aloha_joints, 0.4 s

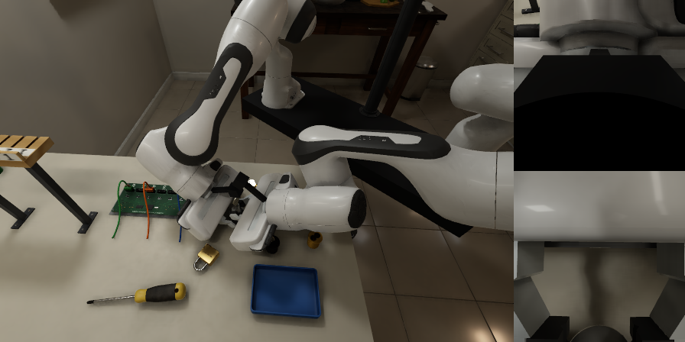R joints 44 56 -30 83 80 78 48, 651 26 820, -31 70 -64, 92 40 0, 29. L joints -37 71 65 122 3 -11 98, 645 38 859, 34 -80 -50, -92 -40 1, 25. Camera 845 304 1356, -47 -48 -74, -71 70 0
[-0.649, 1.239, 1.137, 2.134, 0.059, -0.193, 1.708, 0.31, 0.774, 0.974, -0.524, 1.447, 1.400, 1.357, 0.832, 0.36]

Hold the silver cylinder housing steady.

[-0.646, 1.252, 1.132, 2.129, 0.055, -0.196, 1.700, 0.19, 0.774, 0.974, -0.524, 1.448, 1.400, 1.356, 0.832, 0.01]
